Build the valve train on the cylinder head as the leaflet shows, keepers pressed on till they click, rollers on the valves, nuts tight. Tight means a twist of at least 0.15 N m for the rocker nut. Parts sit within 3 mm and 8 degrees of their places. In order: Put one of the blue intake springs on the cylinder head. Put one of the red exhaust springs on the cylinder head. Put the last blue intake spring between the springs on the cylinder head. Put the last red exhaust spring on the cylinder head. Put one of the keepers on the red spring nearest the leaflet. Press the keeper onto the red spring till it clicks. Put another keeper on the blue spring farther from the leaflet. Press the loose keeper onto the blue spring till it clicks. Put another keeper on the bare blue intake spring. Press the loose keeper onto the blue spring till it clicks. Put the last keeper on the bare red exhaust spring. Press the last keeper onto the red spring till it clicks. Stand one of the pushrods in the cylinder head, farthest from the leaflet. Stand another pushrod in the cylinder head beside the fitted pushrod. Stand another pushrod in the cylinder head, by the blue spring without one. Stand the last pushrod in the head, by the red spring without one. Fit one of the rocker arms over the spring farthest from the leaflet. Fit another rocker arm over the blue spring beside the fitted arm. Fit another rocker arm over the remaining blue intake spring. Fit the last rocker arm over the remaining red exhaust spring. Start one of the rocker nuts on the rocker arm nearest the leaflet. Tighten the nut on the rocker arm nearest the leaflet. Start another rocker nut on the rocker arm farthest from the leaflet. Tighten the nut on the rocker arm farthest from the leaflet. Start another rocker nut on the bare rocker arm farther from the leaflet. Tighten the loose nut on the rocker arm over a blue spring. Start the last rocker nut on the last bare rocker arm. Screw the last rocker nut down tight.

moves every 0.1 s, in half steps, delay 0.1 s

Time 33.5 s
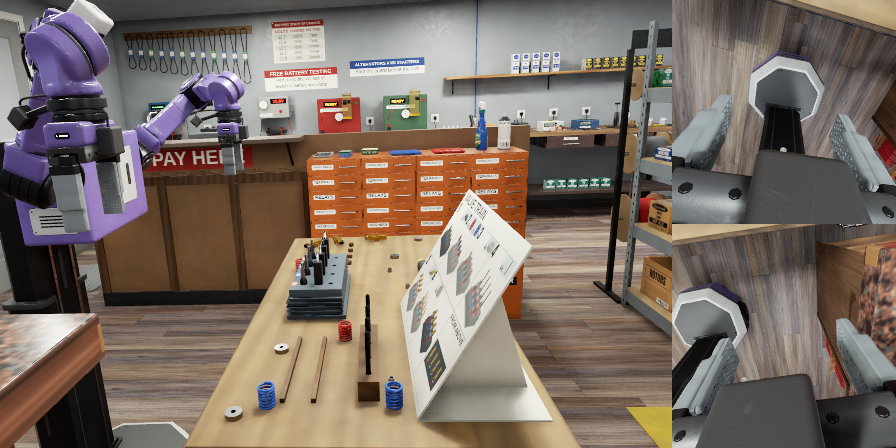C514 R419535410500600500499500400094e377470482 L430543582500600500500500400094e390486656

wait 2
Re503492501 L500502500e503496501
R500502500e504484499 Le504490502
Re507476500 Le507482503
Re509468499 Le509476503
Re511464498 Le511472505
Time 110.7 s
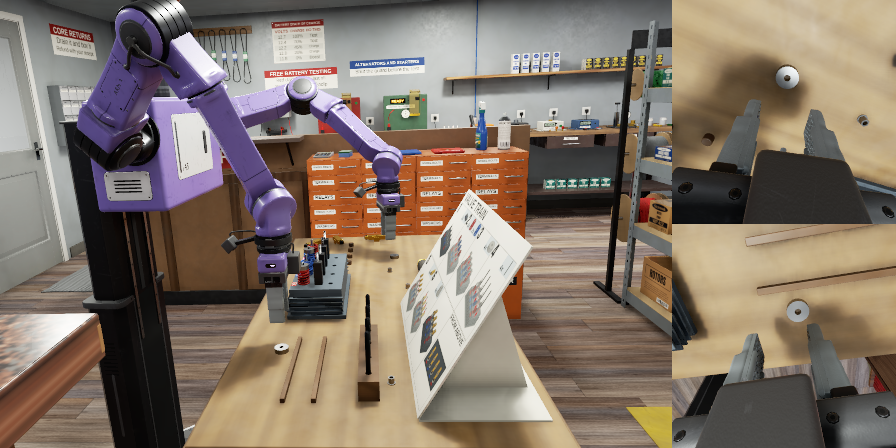C514 R470601463500600501495501400043e434472449 L538601594499600500512500401043e478498627

L508514502
hold
hold
hold
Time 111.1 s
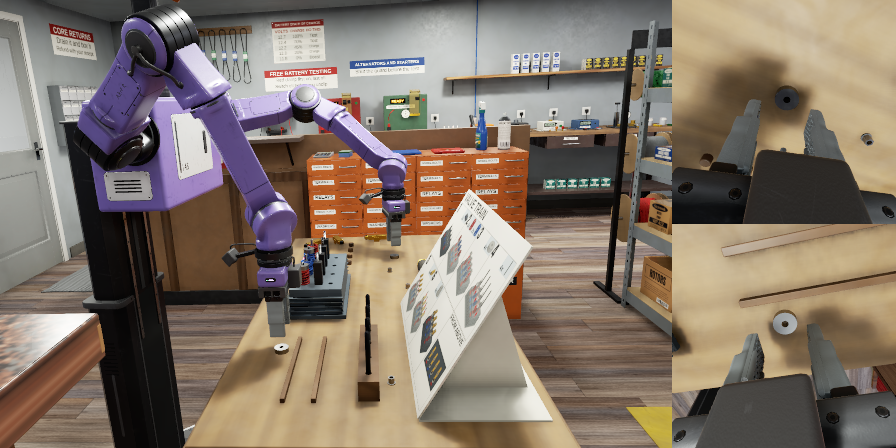C514 R470603461500600500494500400043e435473449 L540603595500600500511500401043e478500626

R499508498
R499516498
R499526498500502500500
R500532500
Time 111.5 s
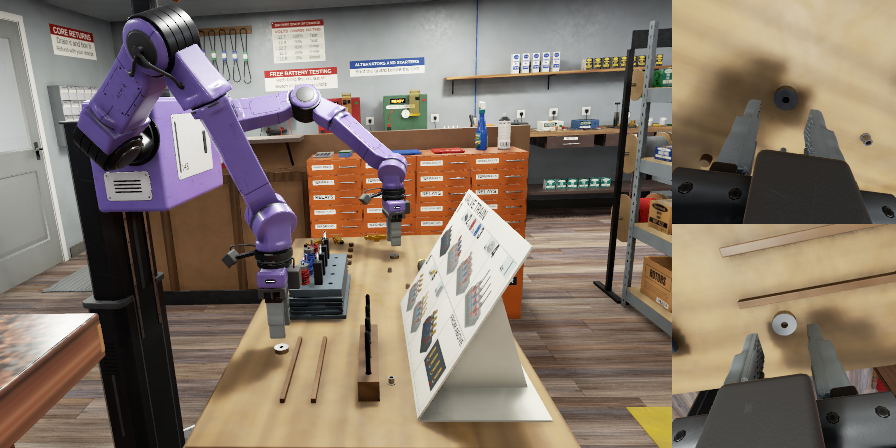C514 R470605461500600500494500400043e437474450 L540603595500600500511500401043e478500626

R500536500
R500538500
R500534500
R498528501
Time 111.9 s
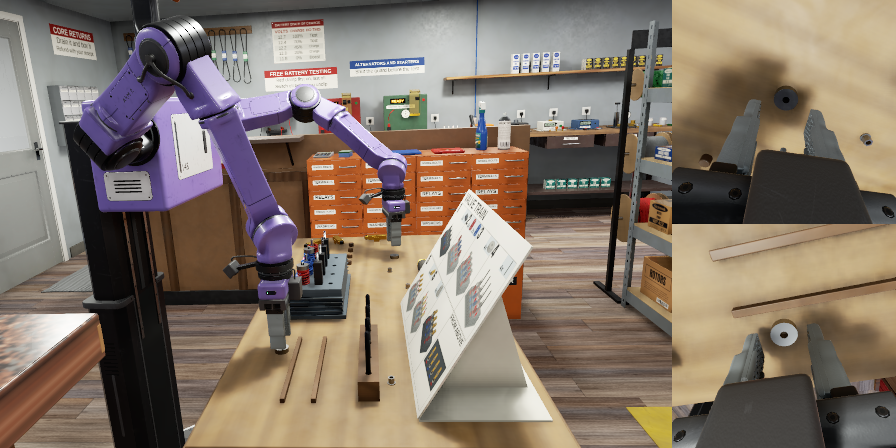C514 R470610461500600500493500400043e440477451 L540603595500600500511500401043e478500626

hold
R500508500
hold
R500500500500500500460
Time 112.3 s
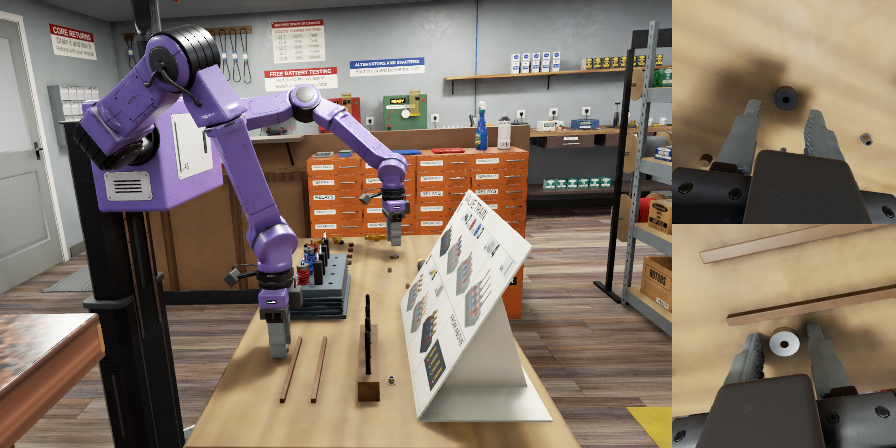C514 R470614461500600500493500400043e442480452 L540603595500600500511500401043e478500626

R500500500500500500460
R500500500500500500460
R500500500500500500490
R500500500500500500490
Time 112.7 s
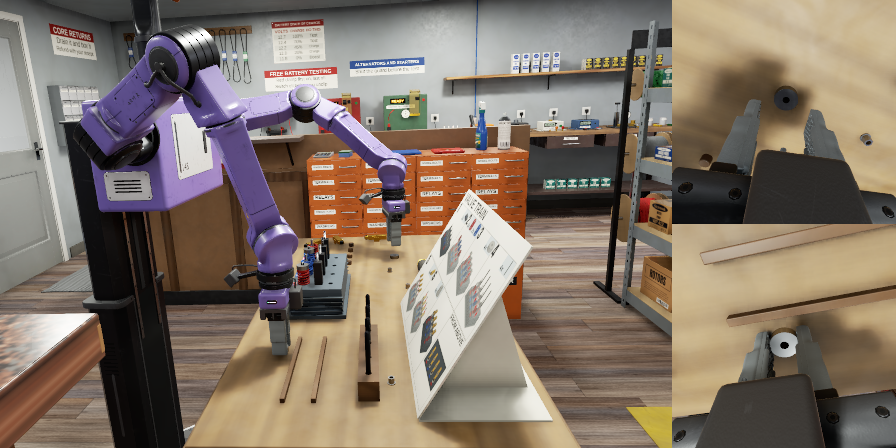C514 R470614461500600500493500400024e442480452 L540603595500600500511500401043e478500626

R500500500500500500490
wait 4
R498484504
R493466512
R484442537
R476428565e479432541
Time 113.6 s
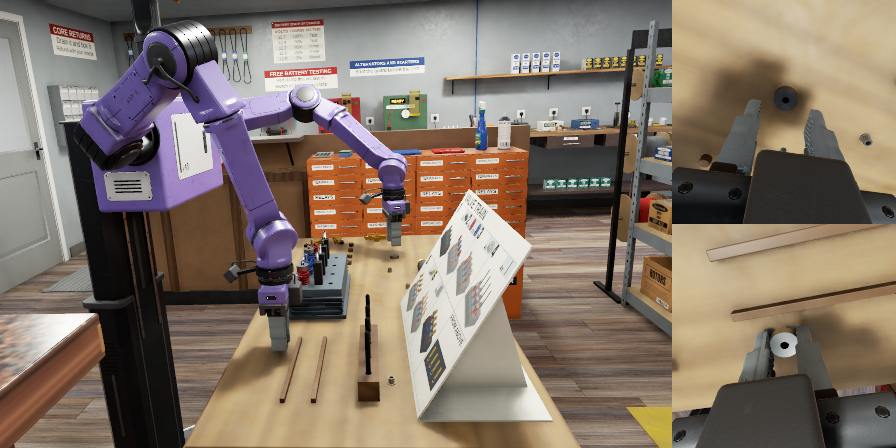C514 R470609463500600500493500400024e441476453 L540603595500600500511500401043e478500626

R473420591e479424558
R474418605e475428563
R482420612e472436562
R491424615e472444555
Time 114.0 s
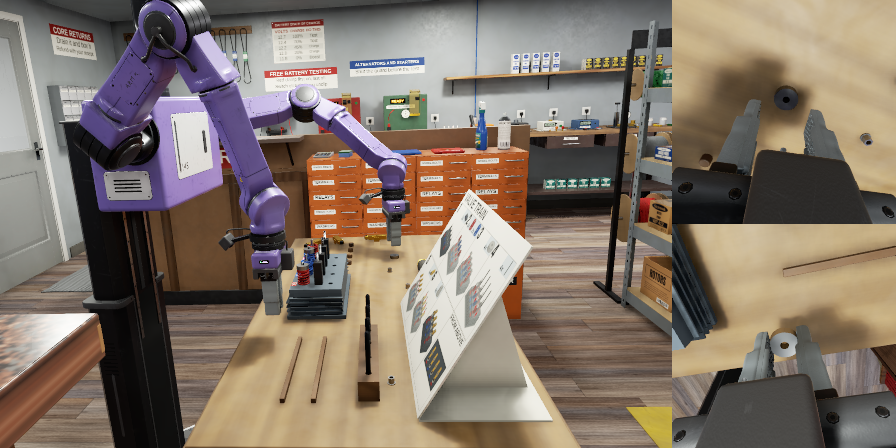C514 R466596479501600500493500400024e437463464 L540603595500600500511500401043e478500626

R504426616e475456549
R516428615e480466542
R533430616e489478537
R544436615e499490534
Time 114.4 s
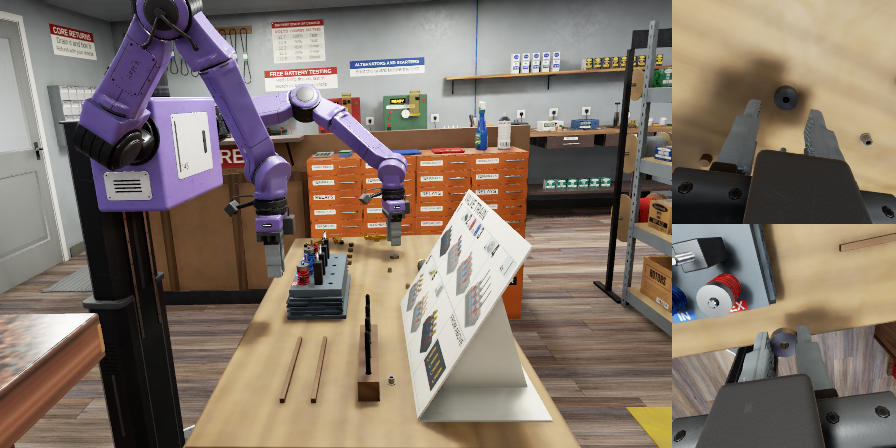C514 R467584497500600500493500400024e433456472 L540603595500600500511500401043e478500626

R558444610e513500537
R565454603e524510539
R558474582e529516536
R544494557e527518530
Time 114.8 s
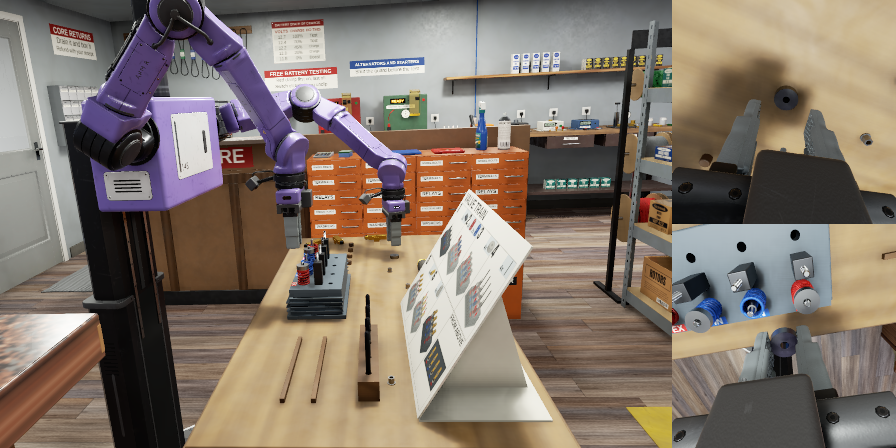C514 R477576515500600500493500400024e436457479 L540603595500600500511500401043e478500626

R523504530e520514518
R512504514e510508508
hold
hold
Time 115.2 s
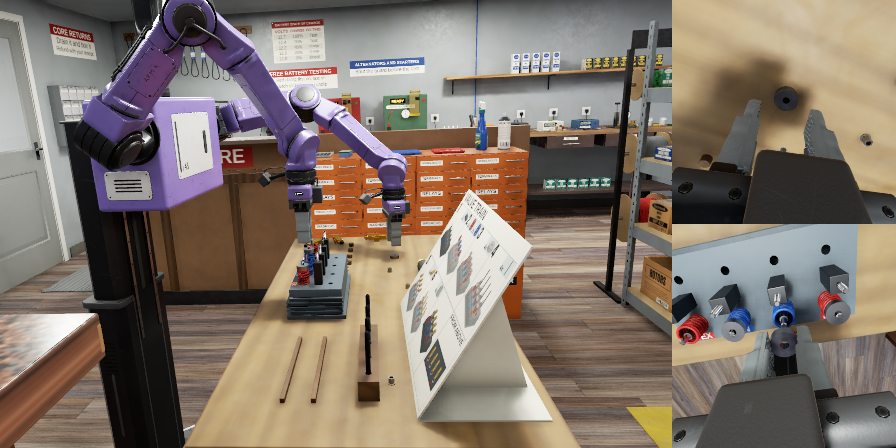C514 R480576519500600500493500400024e439459481 L540603595500600500511500401043e478500626

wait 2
R500506500
R499510498
R499516498
R500520500
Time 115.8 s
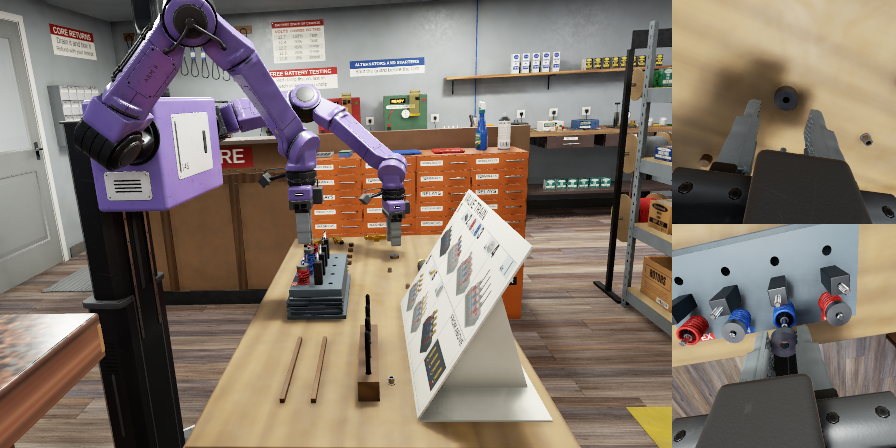C514 R480577518500600500493500400024e439459481 L540603595500600500511500401043e478500626

R498526501
R498530501
R500532500
R499532498
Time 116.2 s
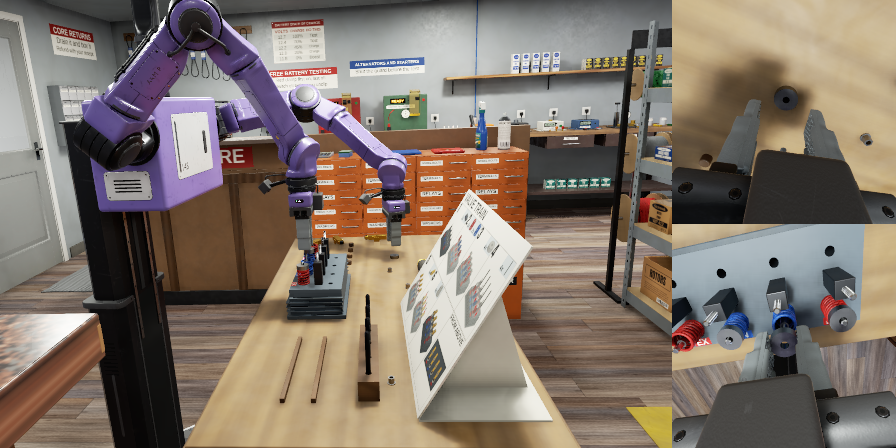C514 R480582519500600500493500400024e442462483 L540603595500600500511500401043e478500626

R499530498
R500524500
R500516500
hold
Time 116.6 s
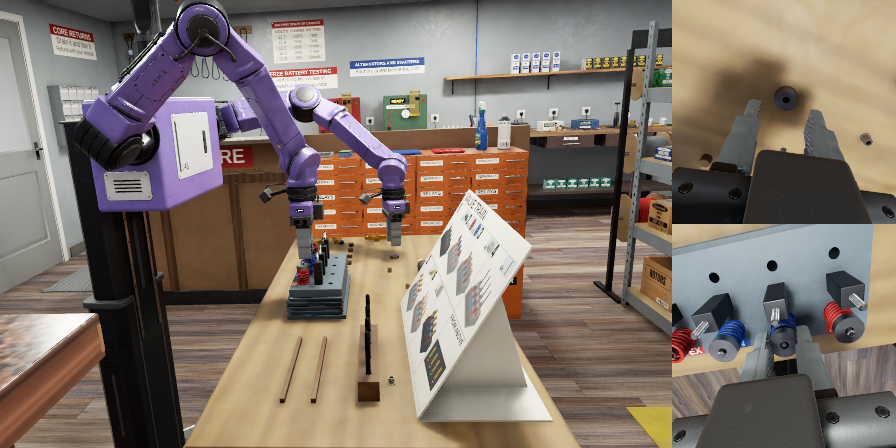C514 R480586518500600500493500400024e444464485 L540603595500600500511500401043e478500626

hold
hold
R500500500498500501510
R500500500498500501509
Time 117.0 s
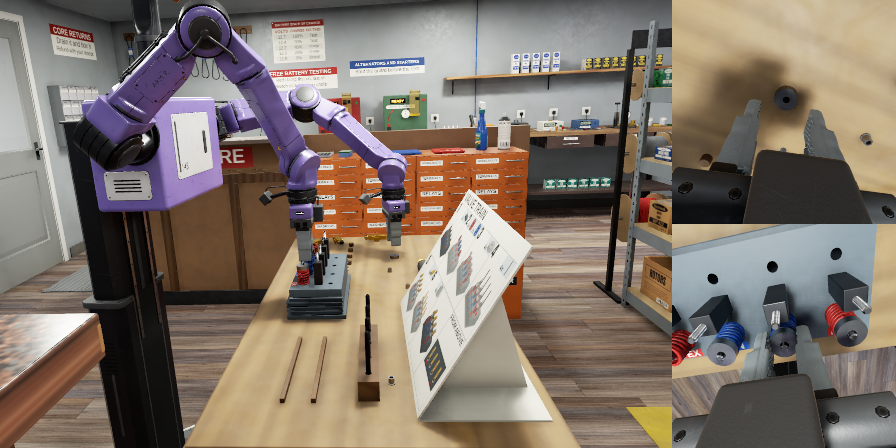C514 R480587518500600500493500400029e444464485 L540603595500600500511500401043e478500626

hold
hold
R500494500
R500482500
R500476500
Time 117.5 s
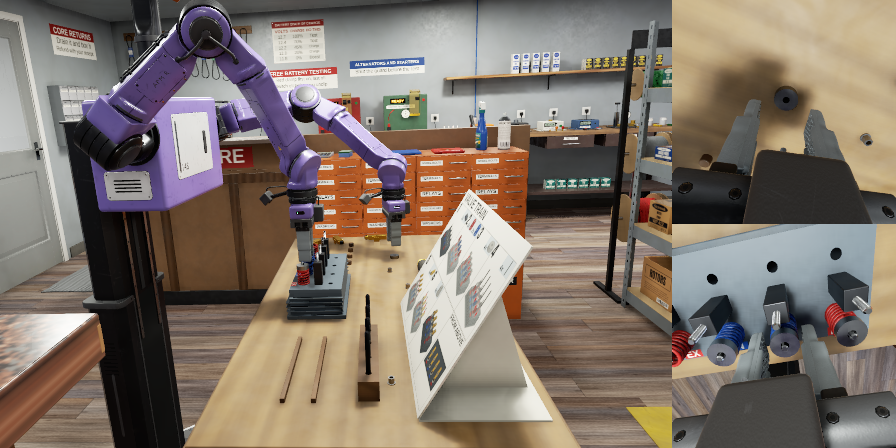C514 R480587518500600500493500400033e444464485 L540603595500600500511500401043e478500626

hold
hold
hold
hold
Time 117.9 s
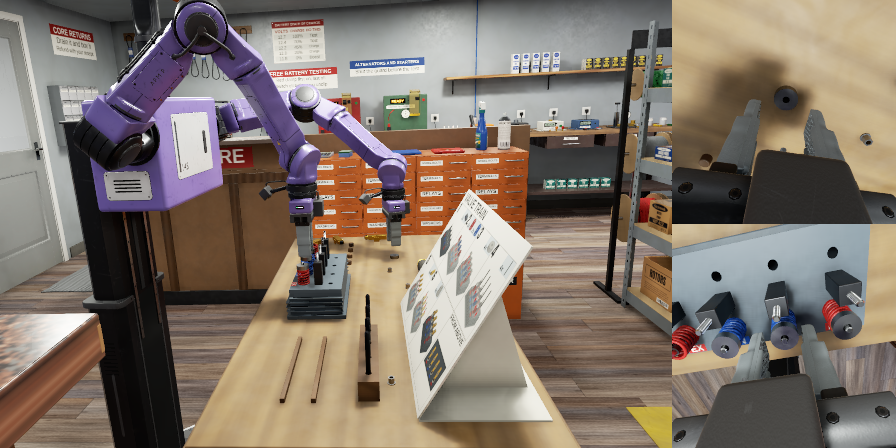C514 R480584518500600500493500400033e442462484 L540603595500600500511500401043e478500626

R500500500500500500480
hold
hold
hold
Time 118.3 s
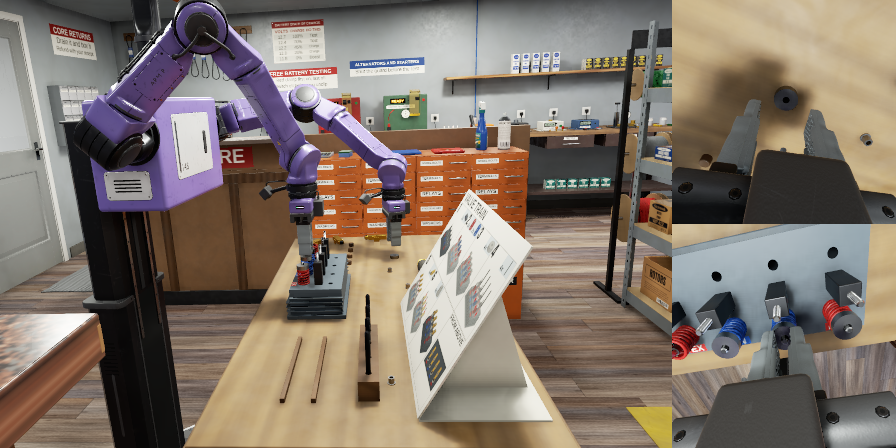C514 R480584519500600500493500400013e442462484 L540603595500600500511500401043e478500626

R499504498
R499512498
R499518498
R500520500
R500518500
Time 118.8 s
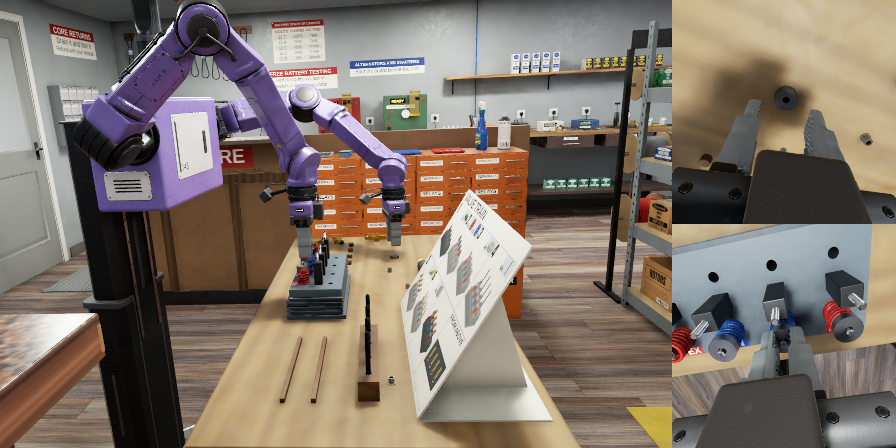C514 R480585518500600500493499400013e443463485 L539603595500600500511500401043e478500626

R500520500
R500522500
hold
hold
R500504500 L503510498
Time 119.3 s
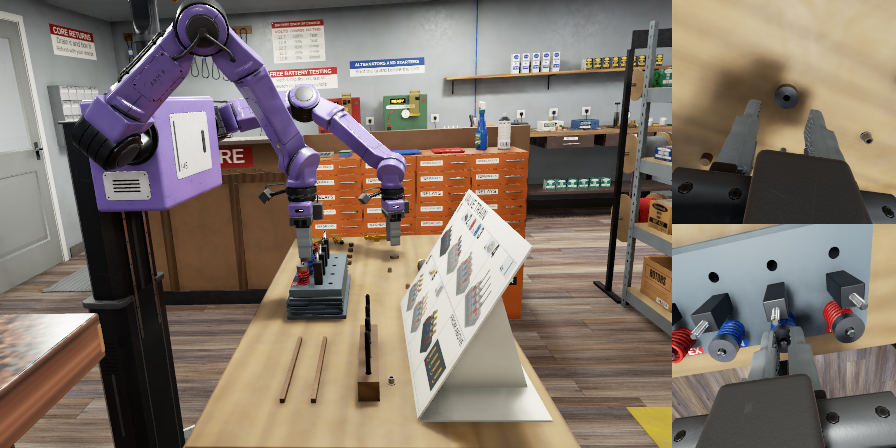C514 R480586518500600500493500400013e444463485 L539603595500600500511500401043e478500626

R502484499e490492485 L505518497
R510450483 L504528495
R523416463500500500513 L501532497
R538412431 L497534499
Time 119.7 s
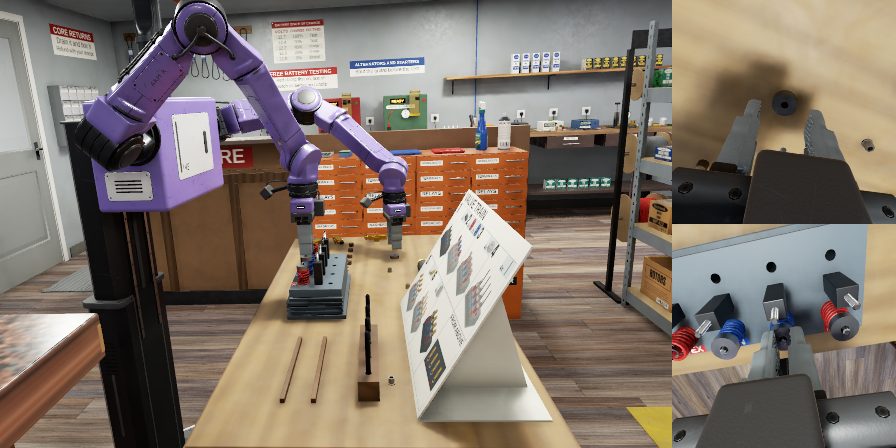C514 R482580516500600500493500400027e440461481 L540607595500600500511500401043e479503625

R551432405 L497536499
R565462386 L500534500
R574484377e498528422 L502532499
R574500374500500500500e505540426
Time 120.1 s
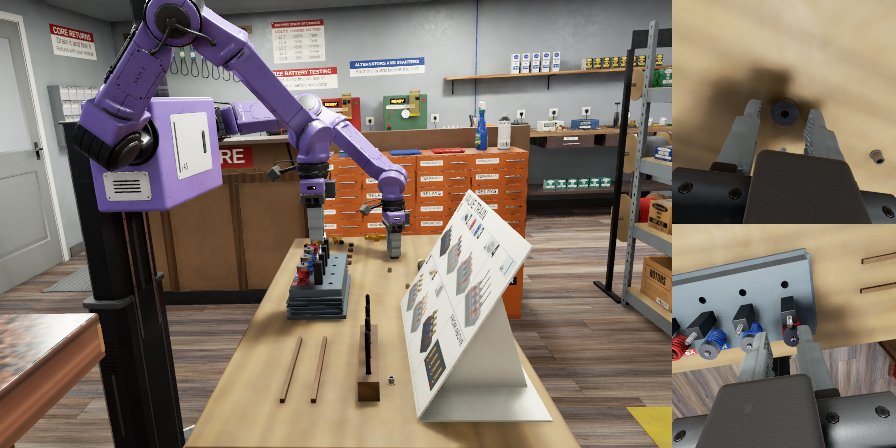C514 R491571499500600500494500400026e436461468 L540613594500600500511500401043e480507624

R573510373 L500510500
R571518374
R570526375 L498498501500500500460
R569536381 L500500500500500500460
